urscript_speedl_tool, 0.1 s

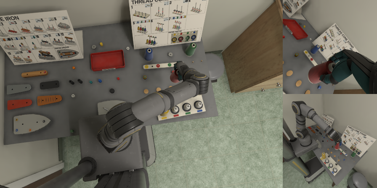R 172 837 267, 0 100 0, -22 0 97, 36, tips 13 13 104, 18 62 105, 4 61 105. Base. Camera 1095, 0 98 20, 100 0 0

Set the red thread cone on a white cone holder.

speedl(in_tool([-0.034, -0.224, -0.032, 0.00, 0.00, 0.00]), a=5)
rq_move(187)
set_thumb([0.000, 0.000, 0.000])
set_index([0.000, 0.000, 0.000])
set_middle([0.000, 0.000, 0.000])
set_base([0.000, 0.000, 0.00])
